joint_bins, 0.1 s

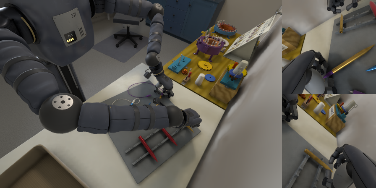R joints 79 18 -100 57 106 -28 -37, 698 -16 50, 22 7 -97, 45 88 16, 7, tips 17 31 106, 18 63 107, 6 44 74, -10 40 66, -21 39 60. L joints 76 42 -107 108 31 -59 92, 536 134 4, 0 -9 -100, -100 -1 0, 17, tips 17 -24 106, 17 -70 107, 6 -43 74, -10 -41 65, -21 -39 59. Torso joints 681. Base. Camera 607 -390 603, -24 60 -76, 89 44 7

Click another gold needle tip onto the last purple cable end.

128 128 128 128 128 128 128 20 128 128 128 128 128 128 128 128 128 128 128 128 128 128 128 129 128 128 129 129 127 128 21 128 128 128 128 129 128 128 128 128 128 128 128 128 128 128 128 128 128 128
